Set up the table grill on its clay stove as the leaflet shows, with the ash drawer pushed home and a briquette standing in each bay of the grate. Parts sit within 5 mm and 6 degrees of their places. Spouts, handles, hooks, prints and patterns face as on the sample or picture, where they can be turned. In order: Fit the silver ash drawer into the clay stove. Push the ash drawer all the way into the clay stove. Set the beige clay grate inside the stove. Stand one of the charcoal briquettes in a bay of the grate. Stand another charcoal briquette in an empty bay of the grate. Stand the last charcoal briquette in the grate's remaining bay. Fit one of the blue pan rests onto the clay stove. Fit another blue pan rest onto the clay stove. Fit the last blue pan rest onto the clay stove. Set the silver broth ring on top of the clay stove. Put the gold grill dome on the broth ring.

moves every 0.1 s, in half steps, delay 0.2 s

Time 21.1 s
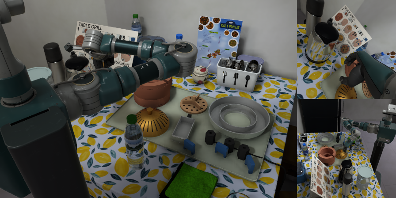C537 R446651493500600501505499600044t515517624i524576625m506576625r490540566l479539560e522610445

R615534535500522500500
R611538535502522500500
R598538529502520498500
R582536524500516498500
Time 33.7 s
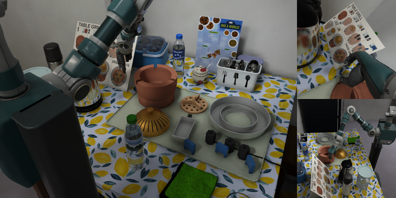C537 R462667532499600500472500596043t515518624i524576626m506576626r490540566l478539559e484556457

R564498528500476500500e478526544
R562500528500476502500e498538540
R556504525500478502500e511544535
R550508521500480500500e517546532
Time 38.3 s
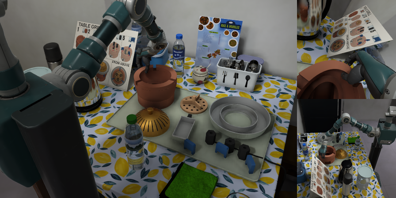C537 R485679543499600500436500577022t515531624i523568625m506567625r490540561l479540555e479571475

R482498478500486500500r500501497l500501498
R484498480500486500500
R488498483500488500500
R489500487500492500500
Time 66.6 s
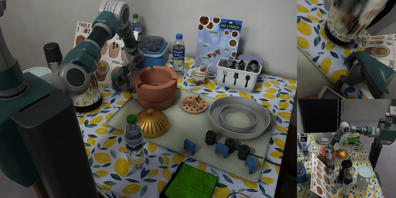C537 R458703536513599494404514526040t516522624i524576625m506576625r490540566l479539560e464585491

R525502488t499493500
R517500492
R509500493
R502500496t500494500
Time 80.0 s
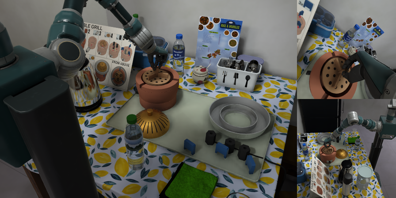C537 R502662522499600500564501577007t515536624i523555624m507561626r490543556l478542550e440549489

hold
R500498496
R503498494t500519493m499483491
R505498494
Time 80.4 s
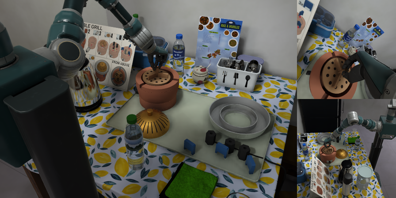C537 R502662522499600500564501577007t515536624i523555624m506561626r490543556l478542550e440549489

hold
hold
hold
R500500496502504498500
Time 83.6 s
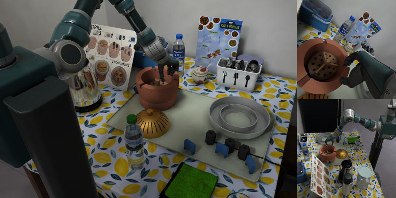C537 R515667506502600501557498582046t515516624i524578626m507578626r490540565l478539560e457551486

R568522402500480500500
R568530402500480500500
R567534404500480500500
R565536404500480500500
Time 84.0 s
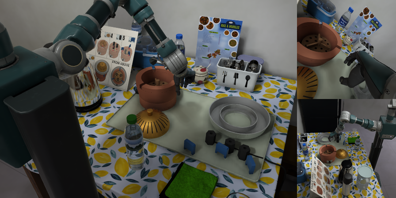C537 R530671484501600501543499590047t515516624i524578626m507578626r490540566l478539560e471561485

R563538404500480500500
R563540406500480500500
R561544409500480500500
R554544419500482500500
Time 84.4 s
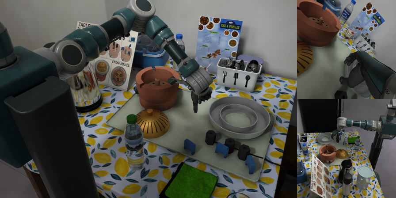C537 R544679464500600500529499596047t515516624i524578626m507578626r490540566l478539560e487583482

R542540434500484500500
R528530454500488500500
R517522471
R507516489498498498500
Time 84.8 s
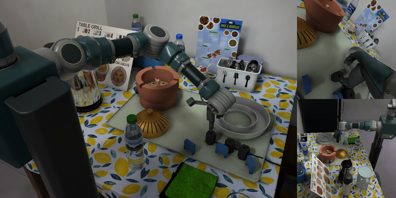C537 R556689447499600500516500599047t515516624i524578626m507578626r490540566l478539560e498604469

R500516498
R496512500
R496506500
hold
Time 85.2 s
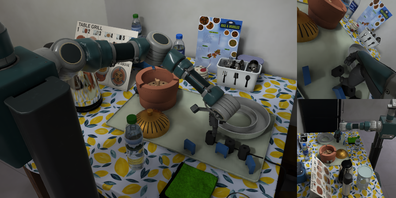C537 R558693445500600500514500599047t515516624i524578626m507578626r490540566l478539560e501609465

hold
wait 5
R496498502
R494498503
hold
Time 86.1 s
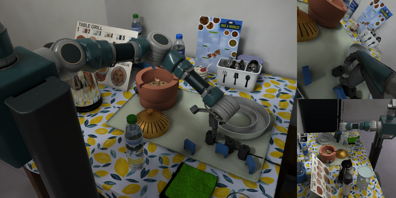C537 R557693445500600500514500599047t515516624i524578626m507578626r490540566l478539560e501610465

hold
hold
R494506499
R492512499502502500500
R490522501502504500500
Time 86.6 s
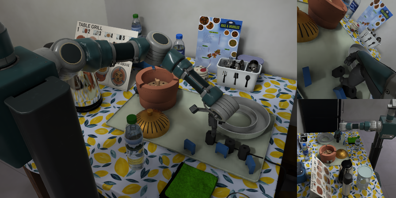C537 R557693446500600500514500599047t515516624i524578626m507578626r490540566l478539560e501609465

R490530501t500503500i500497500m500497500
R492526499500502500500t500506500i500495500m500495500
R496516498i500495500m500495500
Rt500504500i500494500m500494500
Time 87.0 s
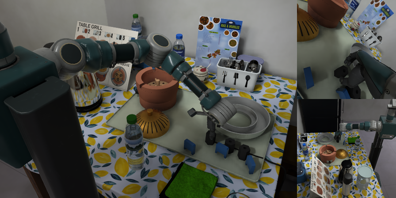C537 R556698446500600501516500599046t515516624i524577626m507577626r490540566l478539560e501611465

Rt500504500i500494500m500494500
R498498502i500494500m500494500
Rt500499500i500499500m500499500
Rt501507499i500497499m500497499l501500499
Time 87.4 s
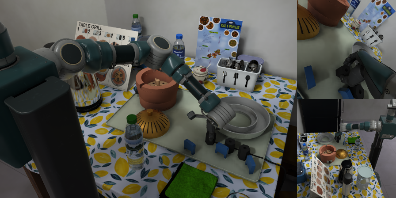C537 R555700446499600500517500599034t515522624i524571626m507571626r490540566l478539560e501612464

R496492500t501514497i499495498m499495497r500500497l501500497
R494482501500498500500t502519496i499492498m499492497
R487466511500490500500t501517496
R478452522500482500500t501518496i499491498m500491497r500500497l501500497
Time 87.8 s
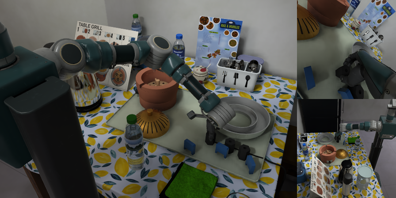C537 R555700446499600500517500599032t515522624i524569625m507569626r490540565l479539559e501612464

R466438543500472500500t501517496
R452430558500462500500r500500497
R441430571500456500500r500500497l500500498
R434432578500454500500
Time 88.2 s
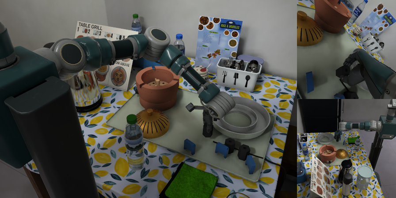C537 R551690451499600501504499600031t515523624i523569625m506569625r491540561l479539555e498605470

R432436582500454500500
R432438584500454502500r499501498l500501498
R432440584498452502500
R430442586500452500500
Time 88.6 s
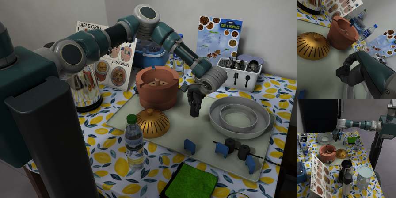C537 R539676467500600501471499596031t515523624i523569625m506569625r491540558l479539553e489587480

R430446586500452500500
R427452588500452500500r500502499l500501499
R427466590500450500500
R427480588500448502500
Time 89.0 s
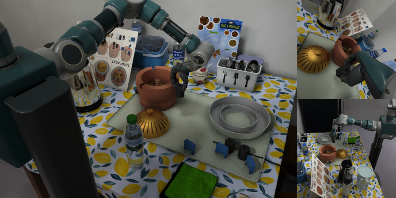C537 R524664486500600500439500579031t515523624i523569625m506569625r490541557l479540552e478570485

R436498576500450502500
R446512563502456500500
R462516543502468500500
R478514524500478500500
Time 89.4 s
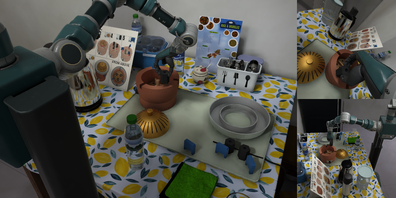C537 R509659505499600500414500551031t515523624i523569625m506569625r490542556l478541551e469562487

R489516507
R496516500
R500512496502500500500
hold
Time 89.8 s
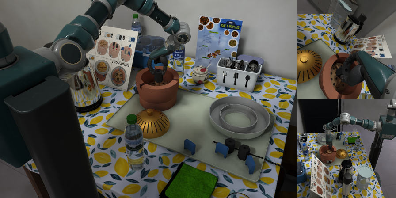C537 R503663511500600500406500534031t515523624i523569625m506569625r490542556l478541551e468563488

R498500498
hold
hold
hold
hold
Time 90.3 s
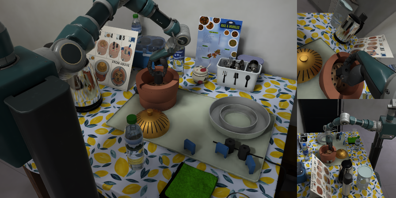C537 R503665511499600500406499534031t515523624i523569625m506569625r490542556l478541551e469564488

hold
hold
R500500496
hold
R500498496
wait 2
R498502498
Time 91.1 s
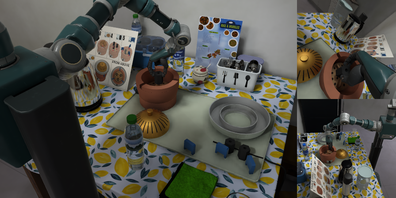C537 R504665511499600500406499534031t515523624i523569625m506569625r490542556l478541551e469565488

R500506498498500500500t500518496m500492498l500501500
R500520498
R500534498498502500500
R502548496498502500500
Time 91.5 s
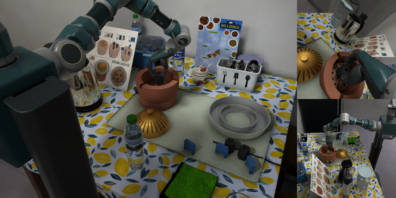C537 R504666511500600500406500534031t515523624i523569625m507569625r490542556l478541551e470565488

R500552498
R500546496
R498534498t501513497i500493499m499493498
R498522498t500504499i500498499m500498499
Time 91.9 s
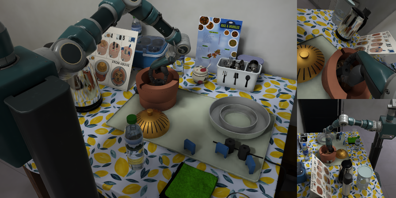C537 R504677511499600498406500535031t514523624i523569625m507570626r490542556l478542551e474571487

R498510498t500499500i500501500m500501500
Rt500499500
Rt500499500i500502500m500502500
Rt500498500i500503500m500503500
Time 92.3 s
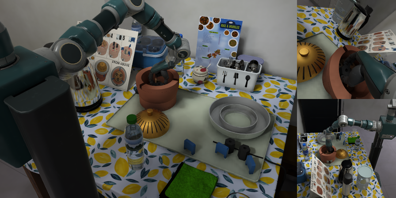C537 R504681511499600498406500535034t514521624i524570625m507570626r490542556l478542551e477574487

Rt500496500i500505500m500505500
hold
Rt501499500r500498503l500499501
R498492498r500498506l501498505
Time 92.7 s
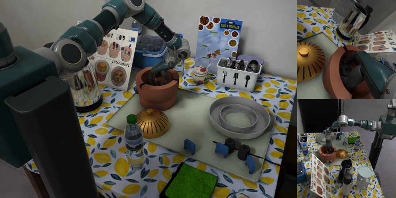C537 R504681511499600498406500535041t514519624i524574625m507574626r490542556l478542551e477574487

R498484498r500499505l500498504
R498470498m500499500r500500503l501498504
R500458496r500500502l501499504
R501450494500504500500r500500502l501500504
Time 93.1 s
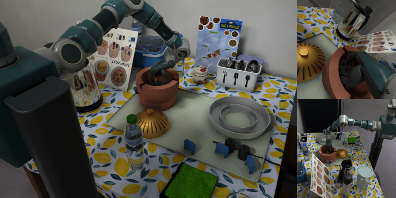C537 R504679511499600498406500535042t514518624i524575625m507576626r490541561l478540555e476573487

R507448489500510500500t500498500i500502500m500502500r500500502
R518454476500524500500r500500502
R532464463500538500500i500502500r500500502l500500501
R547476446500550500500
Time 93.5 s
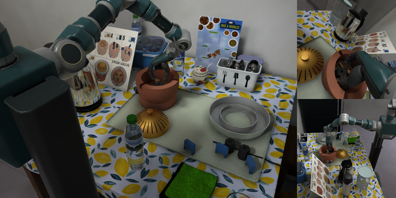C537 R505669510500600499409500540043t514518624i524576625m507576626r490541564l479539559e472567487

R559488433500560500500r500500501
R565500424500566500500e524526496
R570508422500568500500
R572514420500568500500
